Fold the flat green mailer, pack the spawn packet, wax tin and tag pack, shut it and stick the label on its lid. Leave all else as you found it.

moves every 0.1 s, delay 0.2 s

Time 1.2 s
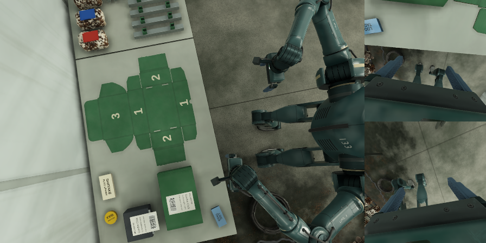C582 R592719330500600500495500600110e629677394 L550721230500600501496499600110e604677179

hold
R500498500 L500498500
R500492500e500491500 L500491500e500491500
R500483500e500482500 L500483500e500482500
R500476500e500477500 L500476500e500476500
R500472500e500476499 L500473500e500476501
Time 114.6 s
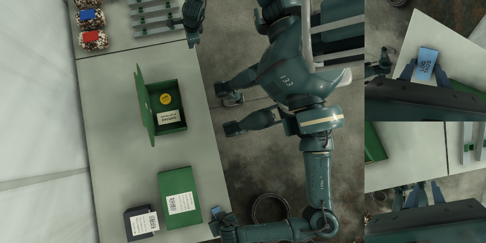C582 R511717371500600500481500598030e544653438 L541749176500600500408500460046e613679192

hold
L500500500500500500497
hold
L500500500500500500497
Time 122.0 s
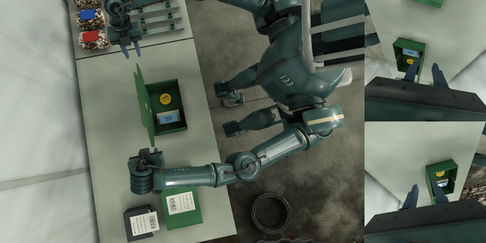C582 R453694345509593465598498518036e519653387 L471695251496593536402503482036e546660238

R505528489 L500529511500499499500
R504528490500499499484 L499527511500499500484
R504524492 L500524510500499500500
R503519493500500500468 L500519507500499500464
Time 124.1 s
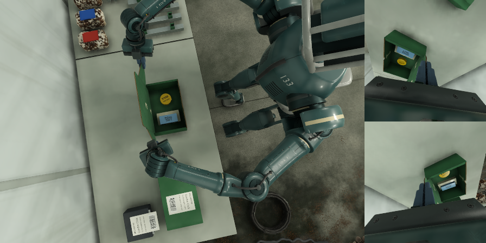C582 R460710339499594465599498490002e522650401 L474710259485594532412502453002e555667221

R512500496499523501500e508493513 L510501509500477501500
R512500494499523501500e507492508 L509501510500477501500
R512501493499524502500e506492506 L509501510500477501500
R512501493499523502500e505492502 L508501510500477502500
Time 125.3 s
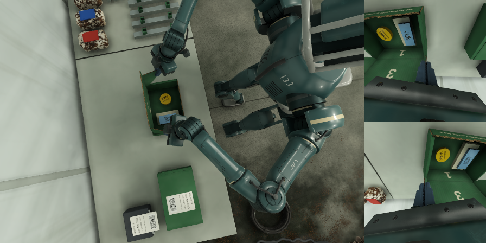C582 R474711331461590482546502411002e529640405 L484711271457590503490498401002e562658216

R506504490496522505500 L502504511501479506500
R508508495496514511500e498500490 L505508508500486512500e496496507
R511513500496505517500e496507501 L509513504497494517500
R513516503496501520500e492517506 L511516502495499520500
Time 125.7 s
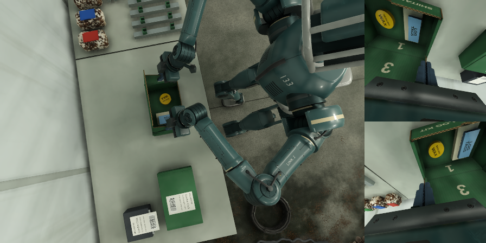C582 R477712327451587492515499401002e528637397 L485712276451587490522501402002e557656222

R511517502496501521500e489521501 L511516501495500521500
R508518502496500521500 L509518501495500521500
R507518502496500521500 L507517501495499521500
R506518501496500520500 L505517501495499520500
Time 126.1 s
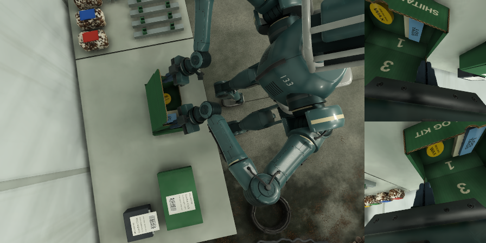C582 R481718327429569490511497401002e525643398 L490718277430570485525504403002e558658220

R504516500497500518500e488523480 L503516500496499519500
R503510499498500511500 L502510500497499512500
hold
hold
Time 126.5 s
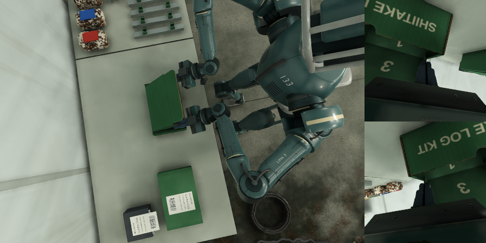C582 R484725328412545487512495401002e520653392 L492725278413546482524507403002e554667222

hold
R500500500500500500513
hold
hold
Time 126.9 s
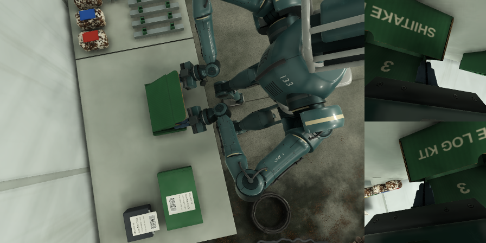C582 R484726328410542487512494401002e519654390 L493726278412543481524507403002e554669222

hold
R502499500
R510494501500500499500
R519489502500501499500
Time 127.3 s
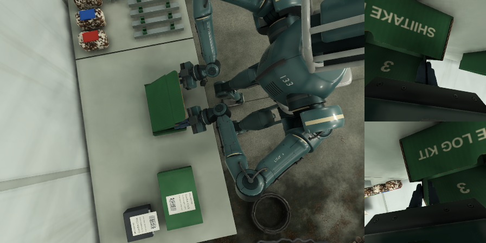C582 R484726328410542487512494401015e519654390 L492726278412543481524507403002e554669222

R524486503500501499500
R524487503500501499500e503490499
R516489506500501499500e504489502
R508491510502499499540
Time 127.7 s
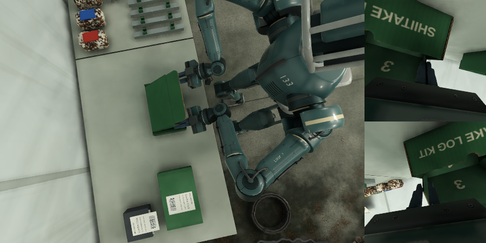C582 R491722328411543487511494401015e520652391 L492726278412543481524507403002e554669222

R498484518513492495540 L500500498498502500500e501495500
R493475524524485490540 L500500497496504500500e502489500
R492468522529480488533e538463552 L501500496495506500500e502482502
R494468516529478488500e537472544 L501500496495505500500e500479504
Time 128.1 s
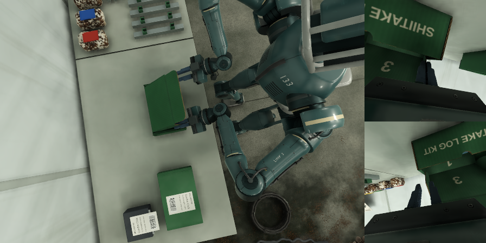C582 R495717333413547487515501401025e523645396 L492726278412543481523505403002e554668222

R494468506526476488500 L500500497497503500500e500485505
R495469498525474488500 L500500499499501500500
R496470492524474487500 L500500499
R496470490523474487500e505494499
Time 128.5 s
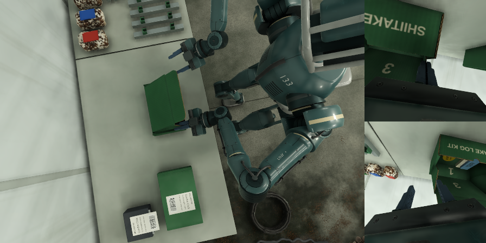C582 R492704339427566485546533418058e538631412 L493726276411542484517499401002e554661224

R496471489524473487500e494503494
R496475488525472487500
R495481476521473488500
R494487462516476489500
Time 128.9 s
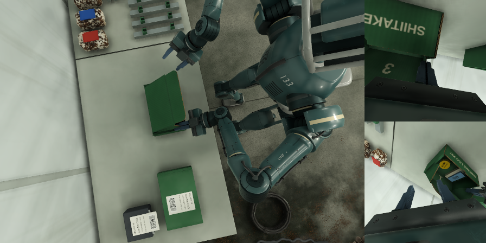C582 R490691336446583487578543454058e542627412 L493726276411542484517499401002e554660224

R492496451512479490500
R492502446510480492500
R497509453508483493500
R505514464506487495500
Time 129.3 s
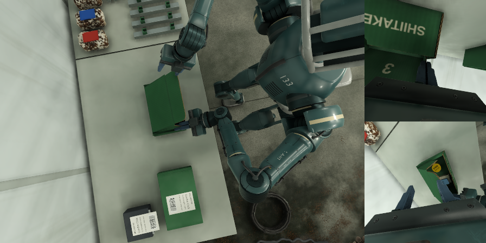C582 R488685325462592493592537491058e535628395 L493726276411543484517499401002e554660224

R512520481503493497500e496504481
R517524495
R515529502
R510533502
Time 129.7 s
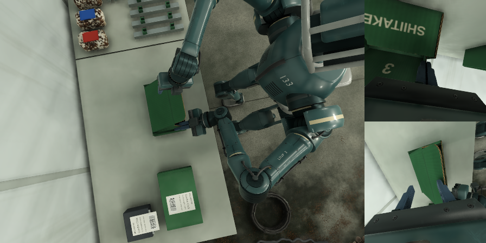C582 R489691306473596496595527516058e530632379 L493726276411542485516499401002e554660224

R501535501
R493534500
R488528499500500501500
R485521498500500502496
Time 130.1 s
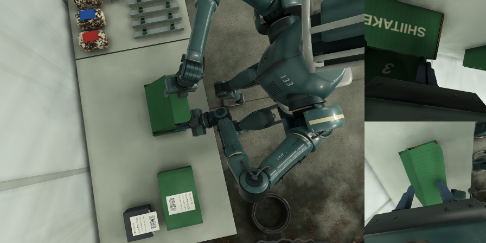C582 R493703307473596496595527516058e528634379 L493726276410542484516499401002e554661224

R486515498499500504500
R487512499499500505489
R488510499499500505500
R491510500499501504490 L500499501
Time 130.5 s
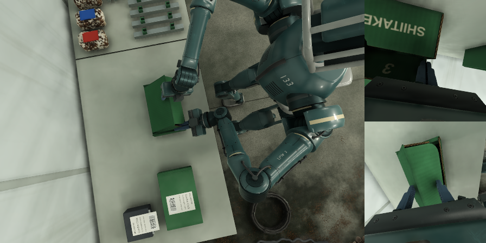C582 R488711306471596495594529516054e526638377 L493726276411542484517499401002e554660224

R494507501499501502489
R498507501500500500500
R499507502500500499497
hold
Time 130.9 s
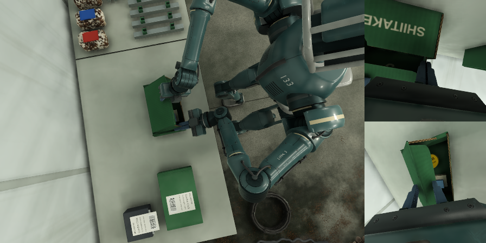C582 R485712305464593494592536516035e526638377 L493726276411542484517498401002e554661224

hold
L500499501500501500513
hold
hold
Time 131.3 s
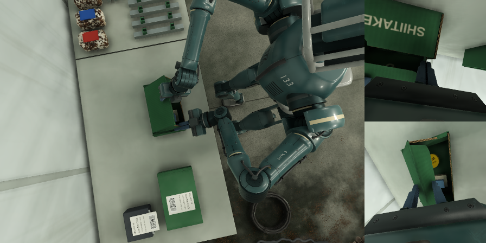C582 R485712305464593493592537516034e526638377 L493726276411542484517498401002e554661224

hold
L504499500
L513495502
L521491503
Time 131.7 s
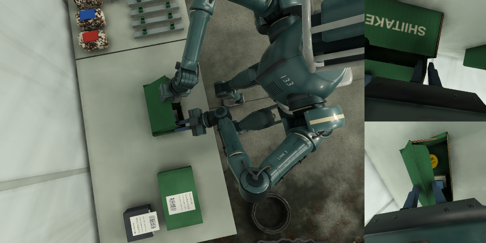C582 R485713305465593493592536516033e525639377 L493726276410542485516498401015e554660224

L524489504
L522489502
L515492498e505493498
L508493490498501497500
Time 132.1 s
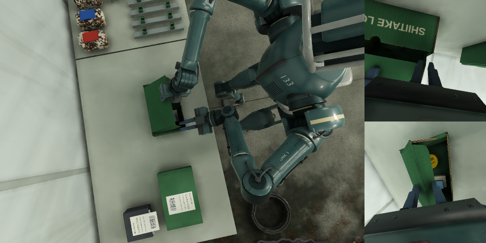C582 R485713305465593493592536516033e525639377 L500722277411542485516498401015e556659223

L502491479494504491500
R500505501500501502500 L500487471490507487500e541482469
R503511502499501509500e506491497 L500485469488508485500e545490465
R507517503498501515500 L499487464487510485509e549504463
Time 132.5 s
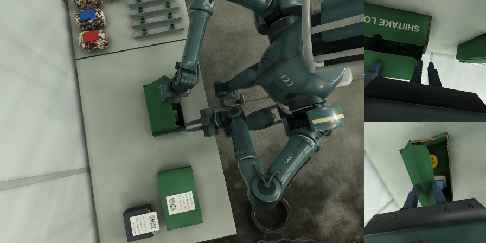C582 R485713305465593493592536516033e525639377 L505719273413546485514494401015e562654218

R508519504497500516500 L493492452485514487500e555520461
R509520503498500512517e501499494 L489498441483517489500e558533463
R509518503499500503500 L487501435482519491500e554530472
R508515503501501495500 L487501434482519491500
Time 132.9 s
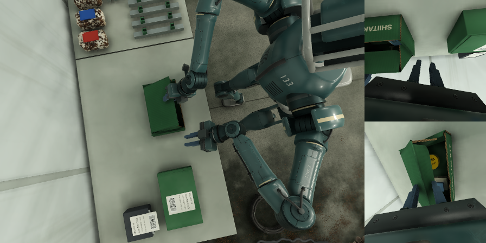C582 R487718306449585491584552515033e528635375 L504713258421560487496474403024e582655203

R508510503502501488500 L486500435481519491500e531513490
R509507502503501484503 L487499436481519491500e520513494
R508506502503500482500 L488500435481519490500e513510496
R507506501503500481500 L488500434481520490500
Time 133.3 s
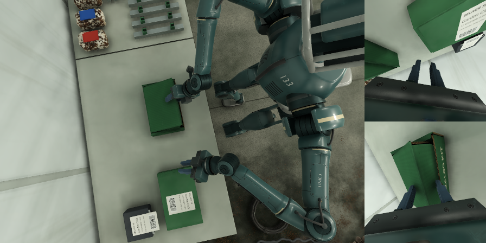C582 R491724307451587492586549515051e527637374 L498713231427567491467454417024e600664195

R506506501503500481500 L487500435481520491500
R505507501503500482500 L485502437482519491500
R504508501503500482500 L481507441482518491500
R502507500503501482500 L475514447482517491500
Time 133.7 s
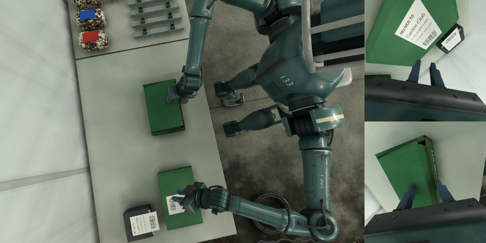C582 R494725307475597496595525516054e523643376 L493713204434575492441442444024e603667194

R501507500503501482500 L468521457484516492500
R501508500502500484500 L469523471488512494500
R501510500 L482515487493507497500
R500509500501500497500 L494505496
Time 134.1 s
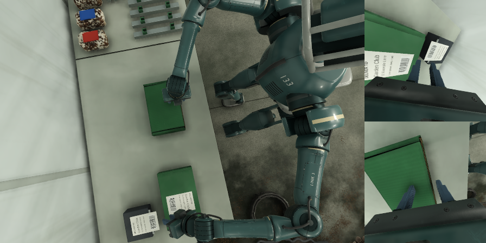C582 R495728307500600500599499516054e520652374 L482718182441580489424440475024e589666197

R500505500
hold
hold
hold
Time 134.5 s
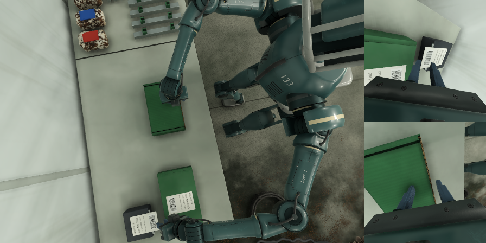C582 R495730307508600501598492516054e519655373 L478722178442581488421441483024e583668200

hold
hold
hold
L499501499
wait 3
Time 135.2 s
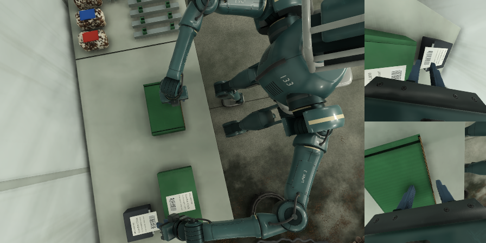C582 R495730307508600501598492516054e519655373 L478722178442581488421441483024e583668200

R499486501 L492510500
R497470505500500499467 L485519499500501500500
R487468515499500501500 L485520499
R478479527499499503500e503487521 L489514499
